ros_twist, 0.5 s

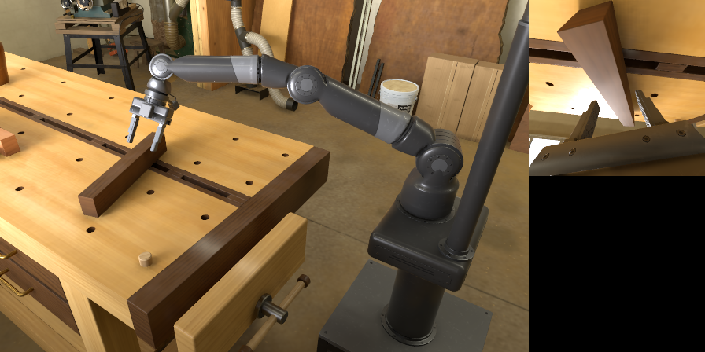R 772 441 1010, 3 53 -85, -93 -30 -22, 66. Camera -118 1110 1585, 47 -69 -55, -82 -57 0

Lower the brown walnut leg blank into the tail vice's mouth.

twist: {linear: {x: 0.003, y: 0.024, z: -0.038}, angular: {x: 0.00, y: 0.00, z: 0.00}}
gripper: {position: 0.066}
